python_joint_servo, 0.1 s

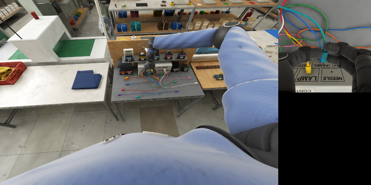R joints 85 30 -109 89 -67 -7 63, 817 -155 110, 6 -1 -100, 6 100 -1, 5, tips 0 -16 158, 15 9 160, -15 15 159. Torso joints 877. Base. Camera 127 -10 878, 52 -3 -85, -6 -100 0
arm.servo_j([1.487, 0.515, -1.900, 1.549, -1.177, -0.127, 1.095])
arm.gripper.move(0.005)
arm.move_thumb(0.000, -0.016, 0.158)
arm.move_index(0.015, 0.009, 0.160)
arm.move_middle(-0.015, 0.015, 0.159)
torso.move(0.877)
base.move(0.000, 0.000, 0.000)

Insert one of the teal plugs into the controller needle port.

arm.servo_j([1.472, 0.451, -1.912, 1.436, -1.145, -0.103, 0.984])
arm.gripper.move(0.000)
arm.move_thumb(0.000, -0.002, 0.150)
arm.move_index(0.015, -0.003, 0.153)
arm.move_middle(-0.015, 0.003, 0.153)
